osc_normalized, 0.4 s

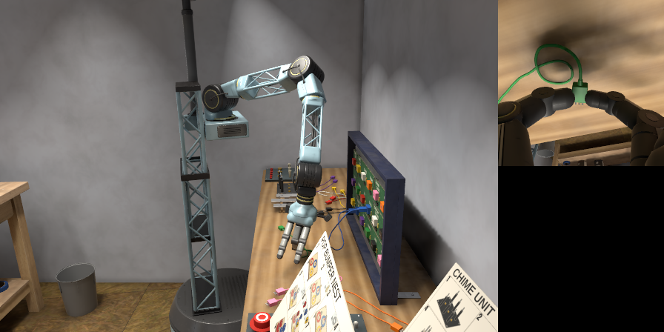R 242 -684 53, -14 4 -99, -53 -84 4, 12, tips 0 -20 159, 30 126 156, 0 15 161, -30 127 155. Base. Camera -130 -1967 753, 15 95 -28, 98 -17 -5

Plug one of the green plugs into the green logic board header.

[0.230, -0.025, -0.057, -0.009, 0.015, -0.715, 1.00, 0.000, 0.000, 0.000, 0.000, 0.000, 0.000, 0.000, 0.000, 0.000, 0.000, 0.000, 0.000, 0.004, 0.000, 0.006]
